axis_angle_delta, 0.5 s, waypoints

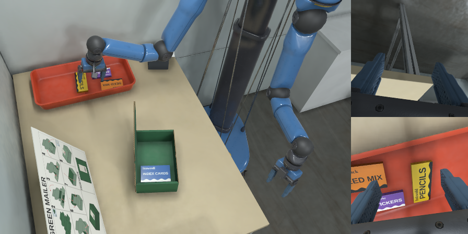R 435 -561 898, 5 -23 -97, 75 -63 19, 93. L 471 397 825, 34 0 -94, 47 87 17, 75. Base. Camera 1195 187 1996, -56 -22 -80, -47 88 8

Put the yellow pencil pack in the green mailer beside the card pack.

right position: 0.6 -6.2 -0.1; rotation: 0.04 0.21 -0.98 6.6
left position: 0.0 0.0 0.0
base: 0.0 0.0 0.0
